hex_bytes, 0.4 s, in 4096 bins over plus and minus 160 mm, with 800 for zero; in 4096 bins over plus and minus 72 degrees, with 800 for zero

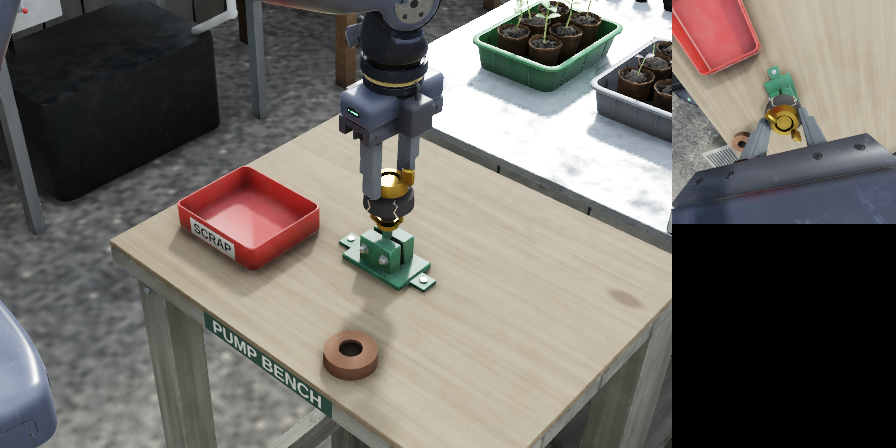R 59 587 856, 0 100 1, 74 0 67, 43. Camera 711, 0 61 80, 100 0 0

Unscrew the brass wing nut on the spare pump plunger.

7FF8057FE7FB8022D2B23
